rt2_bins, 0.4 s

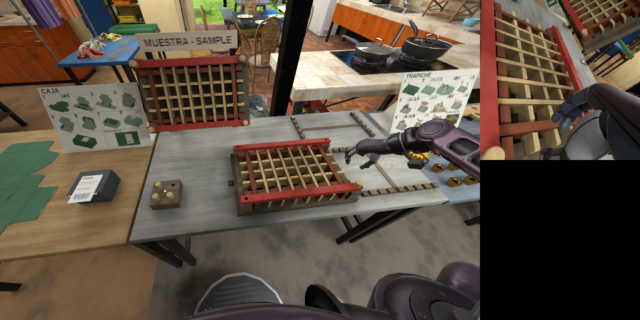R 441 -456 148, 2 1 -100, 70 71 2, 31, tips 13 17 105, 20 61 105, 5 62 106, -8 34 55, -18 32 50. Base. Camera 127 -13 601, 64 -8 -76, -12 -99 0

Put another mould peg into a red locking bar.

0 127 128 128 128 128 128 154 128 128 128 128 128 128 128 128 128 128 128 128 128 128 128 148 129 128
